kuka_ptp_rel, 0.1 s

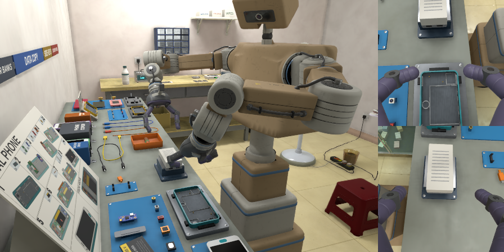R joints 85 23 -75 90 -63 11 159, 427 -2 139, 0 68 -73, 100 0 0, 91, tips 0 -54 146, 0 53 146. L joints 83 57 -76 91 -72 30 129, 412 251 111, 0 -67 -74, -100 0 0, 53, tips 0 35 135, 0 -35 135. Torso joints 478. Base. Camera 630 909 460, -30 -90 -32, -95 31 0

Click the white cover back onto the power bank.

R: PTP_REL {A1 0.01, A2 0.50, A3 0.26, A4 0.06, A5 -0.19, A6 0.61, A7 -0.24}
R: GRIP(90.8)
L: GRIP(53.7)
